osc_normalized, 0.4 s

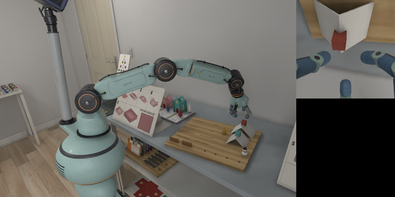R 646 -425 129, 42 0 -91, 28 95 13, 50, tips 0 -33 146, 28 17 146, -29 16 147. Base. Camera -400 -899 701, 59 72 -38, 74 -66 -10

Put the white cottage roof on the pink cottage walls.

[0.010, -0.068, -0.031, 0.014, -0.013, -0.008, 0.29, 0.000, 0.000, 0.000, 0.000, 0.000, 0.000, 0.000, 0.000, 0.000, 0.000, 0.000, 0.000]
